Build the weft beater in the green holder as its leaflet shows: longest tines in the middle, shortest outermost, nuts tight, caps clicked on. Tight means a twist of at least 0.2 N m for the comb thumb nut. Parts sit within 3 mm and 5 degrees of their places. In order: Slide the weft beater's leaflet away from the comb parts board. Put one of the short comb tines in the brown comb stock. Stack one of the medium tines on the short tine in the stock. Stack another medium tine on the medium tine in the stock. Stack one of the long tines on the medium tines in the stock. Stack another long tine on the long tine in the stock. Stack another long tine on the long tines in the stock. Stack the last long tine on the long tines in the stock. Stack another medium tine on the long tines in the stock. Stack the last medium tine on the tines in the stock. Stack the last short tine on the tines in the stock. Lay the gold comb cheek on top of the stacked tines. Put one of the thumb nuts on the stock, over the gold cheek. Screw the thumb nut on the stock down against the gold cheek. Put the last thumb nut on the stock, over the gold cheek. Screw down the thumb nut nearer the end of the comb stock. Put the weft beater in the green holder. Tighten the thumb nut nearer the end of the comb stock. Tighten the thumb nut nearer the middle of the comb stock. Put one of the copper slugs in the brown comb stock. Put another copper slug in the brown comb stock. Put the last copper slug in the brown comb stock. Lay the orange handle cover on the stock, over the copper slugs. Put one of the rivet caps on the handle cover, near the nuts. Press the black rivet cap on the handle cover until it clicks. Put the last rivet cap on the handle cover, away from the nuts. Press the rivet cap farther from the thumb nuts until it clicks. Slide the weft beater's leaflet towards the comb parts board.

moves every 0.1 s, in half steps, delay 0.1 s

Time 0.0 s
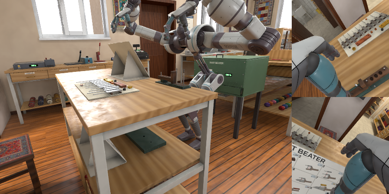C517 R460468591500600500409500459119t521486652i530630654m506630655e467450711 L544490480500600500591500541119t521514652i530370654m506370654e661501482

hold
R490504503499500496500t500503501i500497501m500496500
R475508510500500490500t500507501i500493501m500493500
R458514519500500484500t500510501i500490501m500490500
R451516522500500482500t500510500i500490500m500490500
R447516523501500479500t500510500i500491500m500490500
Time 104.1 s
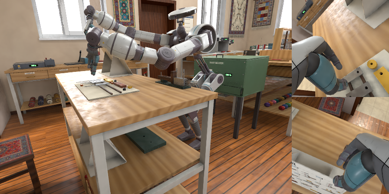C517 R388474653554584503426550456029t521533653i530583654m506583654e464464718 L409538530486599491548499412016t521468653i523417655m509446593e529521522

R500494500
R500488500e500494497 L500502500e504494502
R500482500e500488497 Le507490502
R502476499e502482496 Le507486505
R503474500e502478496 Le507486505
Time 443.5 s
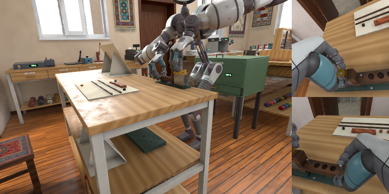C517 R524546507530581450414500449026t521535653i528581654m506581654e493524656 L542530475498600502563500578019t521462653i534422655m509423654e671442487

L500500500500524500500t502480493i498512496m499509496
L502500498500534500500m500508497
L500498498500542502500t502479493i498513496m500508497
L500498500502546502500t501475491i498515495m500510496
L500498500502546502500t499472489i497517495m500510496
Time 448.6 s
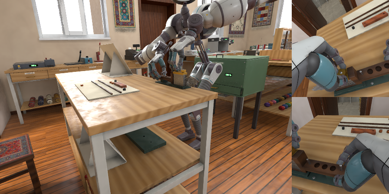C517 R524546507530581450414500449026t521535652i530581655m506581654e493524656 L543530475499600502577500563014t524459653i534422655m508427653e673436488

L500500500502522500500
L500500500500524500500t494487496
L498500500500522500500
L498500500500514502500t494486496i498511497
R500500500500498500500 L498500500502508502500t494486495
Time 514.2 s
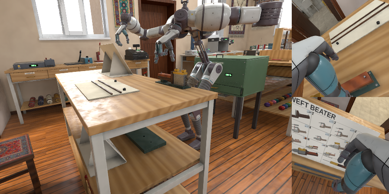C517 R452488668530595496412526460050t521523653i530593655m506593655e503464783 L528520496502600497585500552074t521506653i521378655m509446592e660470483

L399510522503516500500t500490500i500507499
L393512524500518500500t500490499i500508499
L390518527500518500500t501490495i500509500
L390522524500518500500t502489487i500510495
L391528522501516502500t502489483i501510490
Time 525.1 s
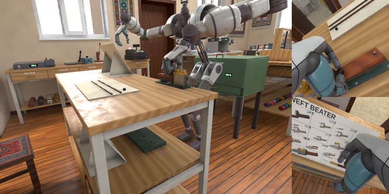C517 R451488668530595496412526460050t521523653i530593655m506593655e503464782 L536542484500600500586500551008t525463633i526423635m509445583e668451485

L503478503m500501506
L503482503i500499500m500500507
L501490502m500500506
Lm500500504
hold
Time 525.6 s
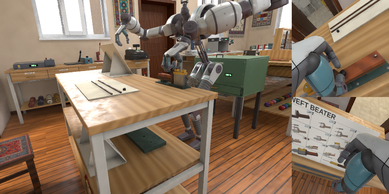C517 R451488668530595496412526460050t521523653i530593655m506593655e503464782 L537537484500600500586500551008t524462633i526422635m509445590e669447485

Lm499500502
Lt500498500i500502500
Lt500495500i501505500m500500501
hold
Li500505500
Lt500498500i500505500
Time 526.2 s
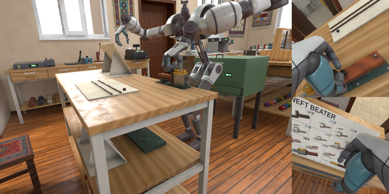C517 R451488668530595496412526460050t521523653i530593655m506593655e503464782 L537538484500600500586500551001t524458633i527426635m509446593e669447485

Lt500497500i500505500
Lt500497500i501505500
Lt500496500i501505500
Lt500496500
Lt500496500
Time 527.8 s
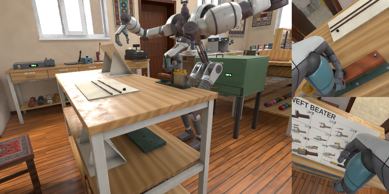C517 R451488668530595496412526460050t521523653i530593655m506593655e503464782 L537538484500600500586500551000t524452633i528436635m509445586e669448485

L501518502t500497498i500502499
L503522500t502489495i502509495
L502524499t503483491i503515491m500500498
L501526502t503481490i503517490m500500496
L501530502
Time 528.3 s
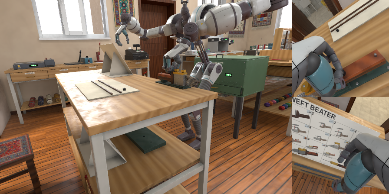C517 R452488668530595496412526460050t521523653i530593655m506593655e503464782 L537539484499600500586501551000t524450632i529436633m509445585e669449485

L501532502m500500496
L497502497500500500500m500499497
hold
Lm500499499
hold
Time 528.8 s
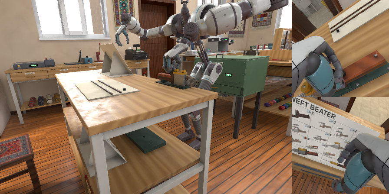C517 R451488668530595496412526460050t521523653i530593655m506593655e503464783 L536539484498600500586501551000t524450632i529437634m509445580e669448485

Lm500500499
hold
hold
L502502499t502489493i501509494m500501503
Lt501502499i499495499m500500507
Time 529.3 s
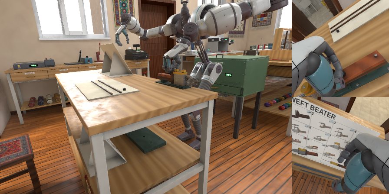C517 R451488668530595496412526460050t521523653i530593655m506593655e503464782 L536539484498600500586501551000t524450632i529437634m509444579e669449485

L500500500t500512501i496485501m500503510
Lt500513502i494484503m500501510
Lt500511503i497490502m500500507
Lt500505501
Lt499501500
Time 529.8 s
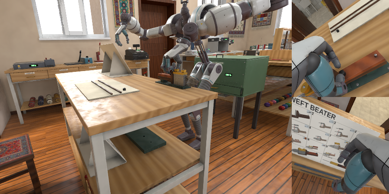C517 R451488668530595496412526460050t521523653i530593655m506593655e503464782 L536539484499600500586501551009t525463634i527421635m509446592e669448485

hold
L503504500500500497500t500499500
L504506502
L504508502500500497500
L503508503
hold
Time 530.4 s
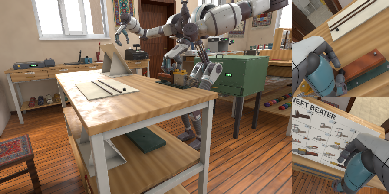C517 R451488668530595496412526460050t521523653i530593655m506593655e503464782 L537540484500600500586500551009t524463634i526421635m509446593e669449485

hold
hold
Lt500497500i500504500
Lt500495500i500505500
Li500505500
Lt500497500i500501500
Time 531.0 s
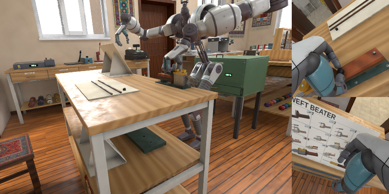C517 R451488668530595496412526460050t521523653i530593655m506593655e503464782 L537541484500600500586500551005t524460634i526424636m509446593e669449485

Lt500497500
Lt500497500
Lt500500499
Lt500500499i500503499
Lt500498498i501505498m500500497
Lt501496498i501506497m500501496
Lm500500496
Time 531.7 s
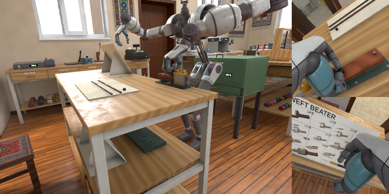C517 R451488668530595496412526460050t521523653i530593655m506593655e503464782 L537541484500600500586500551000t524456633i527426635m509446592e669449485

Lt500498499i500503499m500500496
Lm500500496
Lm500500496
Lm500499497
L500498500m500499499
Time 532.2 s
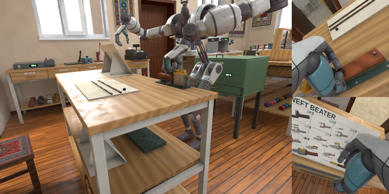C517 R451488668530595496412526460050t521523653i530593655m506593655e503464782 L537541484500600500586500551000t524456632i527426635m509446585e669449485

L500496500
L500494500
Li501503499
Lt501498500
Lt501497499i501504499
Lt501496498m500500499
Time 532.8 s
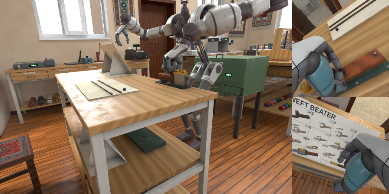C517 R451488668530595496412526460050t521523653i530593655m506593655e503464782 L537540484500600500586500551000t524456633i527427635m509445584e669449485

Lt500498499i500502499
Lt500500499i500500499m500500501
L501498502t500501500i500499500m500500501
Li500499500
Lt500502500i500498500
Lt500502500i500498500
Lt500505500i499496500m500500503
Lt500505500m500501506
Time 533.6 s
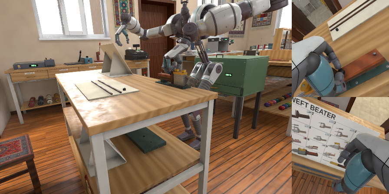C517 R451488668530595496412526460050t521523653i530593655m506593655e503464782 L537540484500600500586500551002t524457633i527425635m509445584e669449485

Lm500501506
Li500499500m500500505
hold
hold
hold
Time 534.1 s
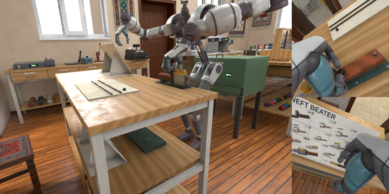C517 R451488668530595496412526460050t521523653i530593655m506593655e503464782 L537540484500600500586500551008t524462633i526421635m509446592e669449485

L500484500i500499500m500500501
L500464500
L499440498
L492434496500504500500
L473448486500514500500
L450472477502524499500
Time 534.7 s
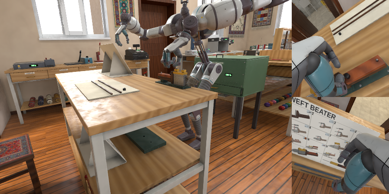C517 R451488668530595496412526460050t521523653i530593655m506593655e503464782 L536529484500600500587500550009t524462633i526421635m509446593e670443486

L432492468502534499500
L421502461500540500500
L417506460500542500500
L413506461498544501500e405640498
L410510460498546501500e392614501
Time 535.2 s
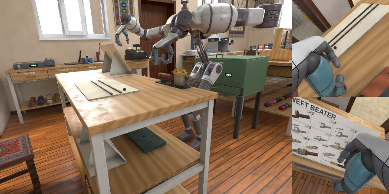C517 R451488668530595496412526460050t521523653i530593655m506593655e503464782 L520526476501600501597499523009t524462633i526421635m509446593e659474483

L407516460498546501500e382592504
L408526462498546501500
L409526459498546501500
L412532459498546501500
L412534459497546500500
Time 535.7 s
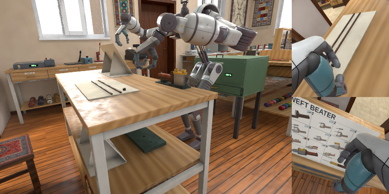C517 R451488668530595496412526460050t521523653i530593655m506593655e503464782 L496531466501600501598500481009t524462633i526421635m509446593e628498485

L412538459497546500500
L412540459497544500500
L421540464497538500500
L435534468497532500500
L454524476497524500500
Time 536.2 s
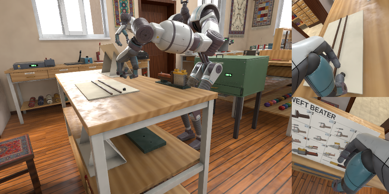C517 R451488668530595496412526460050t521523653i530593655m506593655e503464782 L474541456501600502583500445009t524462633i526421635m509446593e589499492

L470516483496516501500
L488510489496508501500
L498504494
hold
L500500497499500498500
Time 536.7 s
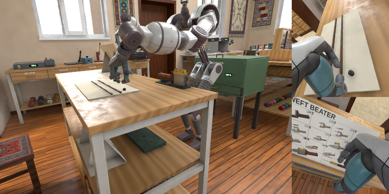C517 R451488668530595496412526460050t521523653i530593655m506593655e503464782 L467544453500600501575500434009t524462633i526421635m509446593e572493497

hold
L500500500
L501502502
L505508506
L509518514
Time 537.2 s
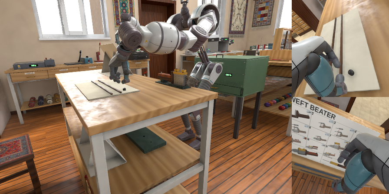C517 R451488668530595496412526460050t521523653i530593655m506593655e503464782 L467545453501600500575499434009t524462633i526421635m509446593e572493497

L510528518
L510530518500498503500
L507526512
L504522505
L500518503
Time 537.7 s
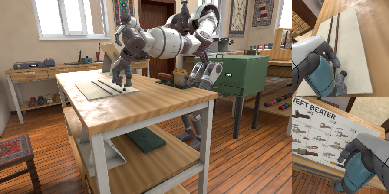C517 R451488668530595496412526460050t521523653i530593655m506593655e503464782 L469551456500600500575500434009t524462633i526421635m509446593e578500496

L498518501
L500516500
L500514500
L502512499
hold
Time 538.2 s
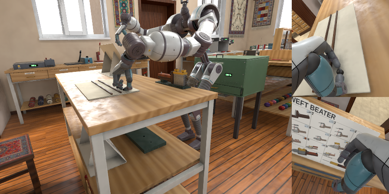C517 R451488668530595496412526460050t521523653i530593655m506593655e503464782 L469555456500600500575500434009t524462633i526421635m509446593e578501497

L502506499
hold
hold
Lt500496500i500503501
Lt500495500i500504501
hold
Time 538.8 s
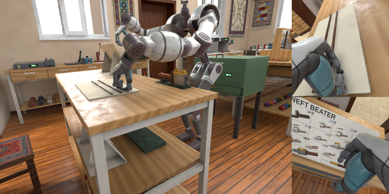C517 R451488668530595496412526460050t521523653i530593655m506593655e503464782 L469555457499600500575501434006t524460633i527423634m509446593e578501497

Lt500497500i500504501
Lt500501500i500500501
Lt500499499i500501500m500500498
Lt501497498i501503499m500501496
Lt501496498i501503499
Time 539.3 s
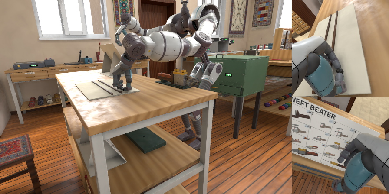C517 R451488668530595496412526460050t521523653i530593655m506593655e503464782 L469555457499600500575500434003t524459633i527425635m509446592e578501497

Lt501495498i501504499m500500496
Li500504499m500500496
Lm500500496
Lm500500496
Lm500500496
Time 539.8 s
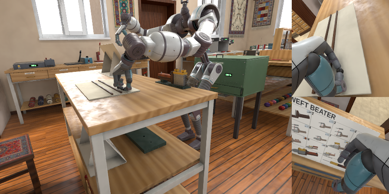C517 R451488668530595496412526460050t521523653i530593655m506593655e503464782 L469555456500600500575500434001t524458632i527426634m509446586e578501497

L502492499m500500496
L502476499499500498500
L508456506499496498500t500497499m500499497e527490483
L520444517500488500500t500499500i500502500m500498499e558498476
L538442533500476500500m500499501
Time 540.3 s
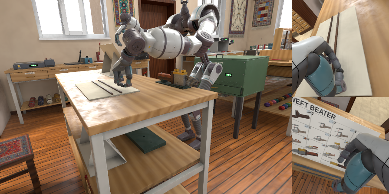C517 R451488668530595496412526460050t521523653i530593655m506593655e503464782 L469551457500600499576499435001t524457632i527426635m509446580e580500496

L555442545500466500500i500502499m500500502
L567446556503458500500t501497499i501503498
L572446562503454500500i501504498m500500499
L576452567503452500500t501496498
L576460570503452500500t500495498m500499498
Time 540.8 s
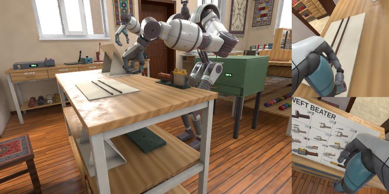C517 R451488668530595495412526460050t521523653i530593655m506593655e503464783 L485535470501600499594499465002t524458633i527426635m509445580e610503488

L576470570503452500500
L577478568503450500500i501505498e613454487
L576484567501450502500
L576490567503452500500
L577494568502452499500
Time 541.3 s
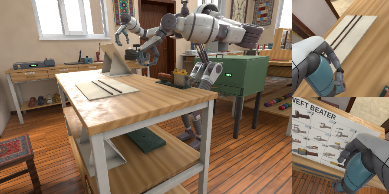C517 R451488668530595495412526460050t521523653i530593655m506593655e503464783 L502528486500600499600500505002t524458632i527427635m509444579e640493484

L576494567502452499500
L569500562502454499500
L563508554502458499500
L545528538502470499500
L525552521502484499500
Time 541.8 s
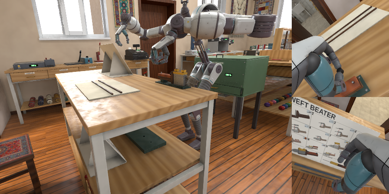C517 R451488668530595496412526460050t521523653i530593655m506593655e503464783 L522528504500600500588500547002t524458632i527427635m509444579e656481484

L509556508502494499500t501496499i500504498
L501544502t501498500i500503499
L500522500i500502500m500501501
L500508500m500501503
Li500502499m500501503
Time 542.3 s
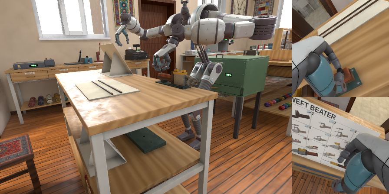C517 R451488668530595496412526460050t521523653i530593655m506593655e503464783 L524539505501600500586499551002t524458633i527426635m509445580e658484485

Lt501498499m500500503
hold
L500502500
L498506501
L498510501
